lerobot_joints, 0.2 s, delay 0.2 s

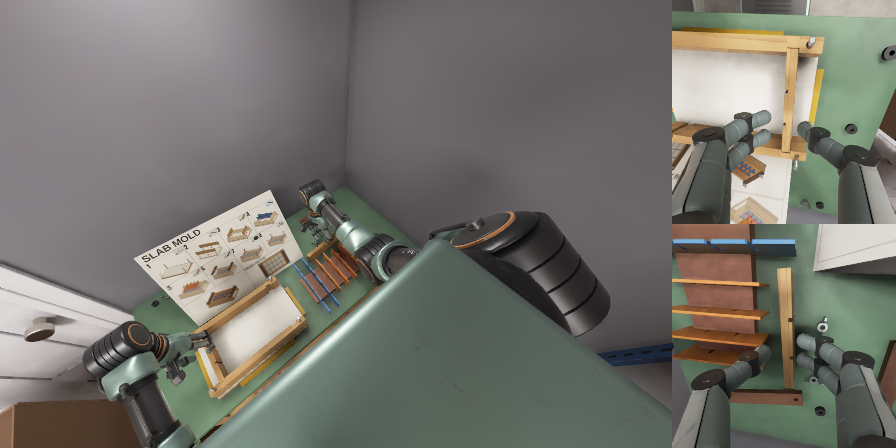R joints 26 8 62 6 -96 -10, 520 -314 938, -14 -1 -99, 99 10 -14, 27, tips 0 -23 145, 12 22 147, -12 21 147. L joints 0 -4 106 4 -106 -88, 411 190 985, 0 -13 -99, -2 99 -13, 28, tips 0 23 145, 12 -22 146, -12 -22 146. Torso joints 934. Base. Camera 111 -47 1687, 46 -38 -80, -63 -77 0
{"right_j1.pos": 26.1, "right_j2.pos": 8.5, "right_j3.pos": 61.8, "right_j4.pos": 6.3, "right_j5.pos": -95.8, "right_j6.pos": -9.7, "right_grip.pos": 22, "right_thumb_x.pos": 0.0, "right_thumb_y.pos": -22.9, "right_thumb_z.pos": 145.5, "right_index_x.pos": 11.5, "right_index_y.pos": 21.8, "right_index_z.pos": 146.8, "right_middle_x.pos": -11.5, "right_middle_y.pos": 21.4, "right_middle_z.pos": 146.7, "left_j1.pos": -0.5, "left_j2.pos": -3.5, "left_j3.pos": 106.1, "left_j4.pos": 4.3, "left_j5.pos": -105.5, "left_j6.pos": -87.8, "left_grip.pos": 22, "left_thumb_x.pos": 0.0, "left_thumb_y.pos": 23.2, "left_thumb_z.pos": 145.1, "left_index_x.pos": 11.5, "left_index_y.pos": -21.7, "left_index_z.pos": 146.2, "left_middle_x.pos": -11.5, "left_middle_y.pos": -21.6, "left_middle_z.pos": 146.1, "t1.pos": 933.7, "forward.pos": 0.0, "left.pos": 0.0, "turn_left.pos": 0.0}

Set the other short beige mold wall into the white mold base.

{"right_j1.pos": 26.4, "right_j2.pos": 8.3, "right_j3.pos": 59.9, "right_j4.pos": 6.2, "right_j5.pos": -94.3, "right_j6.pos": -9.8, "right_grip.pos": 22, "right_thumb_x.pos": 0.0, "right_thumb_y.pos": -23.5, "right_thumb_z.pos": 145.3, "right_index_x.pos": 11.5, "right_index_y.pos": 22.2, "right_index_z.pos": 146.9, "right_middle_x.pos": -11.5, "right_middle_y.pos": 21.8, "right_middle_z.pos": 146.8, "left_j1.pos": -0.5, "left_j2.pos": -3.5, "left_j3.pos": 106.0, "left_j4.pos": 4.3, "left_j5.pos": -105.5, "left_j6.pos": -87.8, "left_grip.pos": 22, "left_thumb_x.pos": 0.0, "left_thumb_y.pos": 23.3, "left_thumb_z.pos": 145.1, "left_index_x.pos": 11.5, "left_index_y.pos": -21.8, "left_index_z.pos": 146.1, "left_middle_x.pos": -11.5, "left_middle_y.pos": -21.8, "left_middle_z.pos": 146.1, "t1.pos": 933.7, "forward.pos": 0.0, "left.pos": 0.0, "turn_left.pos": 0.0}
